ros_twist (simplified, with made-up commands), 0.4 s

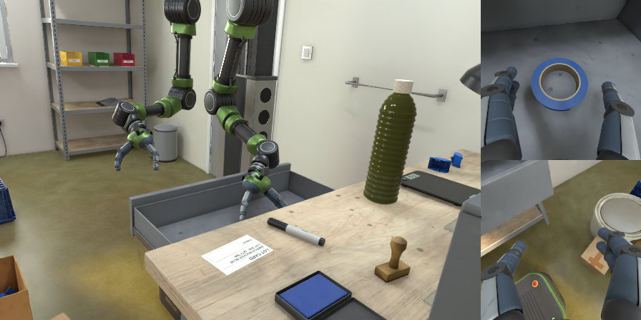R 428 88 110, 41 65 -64, 84 -54 0, 111, tips 0 -65 146, 12 64 146, -12 64 146. L 220 534 58, 28 76 -59, 94 -34 0, 126, tips 0 75 146, 12 -74 147, -12 -74 147. Camera 889 1208 550, -60 -73 -32, -78 62 6

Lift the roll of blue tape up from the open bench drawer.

right_twist: {linear: {x: 0.000, y: 0.001, z: 0.000}, angular: {x: 0.00, y: 0.00, z: 0.00}}
right_gripper: {position: 0.111}
right_thumb: {thumb_x: 0.000, thumb_y: 0.000, thumb_z: 0.000}
right_index: {index_x: 0.000, index_y: 0.000, index_z: 0.000}
right_middle: {middle_x: 0.000, middle_y: 0.000, middle_z: 0.000}
left_twist: {linear: {x: 0.010, y: 0.027, z: -0.056}, angular: {x: 0.00, y: 0.00, z: 0.00}}
left_gripper: {position: 0.105}
left_thumb: {thumb_x: 0.000, thumb_y: -0.037, thumb_z: -0.001}
left_index: {index_x: 0.000, index_y: 0.037, index_z: -0.001}
left_middle: {middle_x: 0.000, middle_y: 0.037, middle_z: -0.001}
